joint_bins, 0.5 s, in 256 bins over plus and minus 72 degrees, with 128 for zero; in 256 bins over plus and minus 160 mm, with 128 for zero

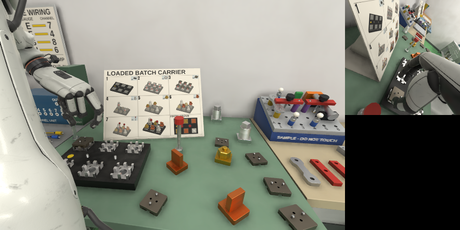R joints -45 20 85 -71 125 90, 486 273 937, 0 0 -100, 5 -100 0, 61, tips 21 25 177, 34 108 178, 9 107 178, -14 57 94, -30 55 85. Torso joints 361. Base. Camera 18 -115 1180, 91 13 -40, 14 -99 -1

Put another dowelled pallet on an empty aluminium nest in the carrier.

128 128 128 128 128 128 115 128 128 128 128 128 128 128 128 128 128 128 128 128 128 128 128 62 128 128
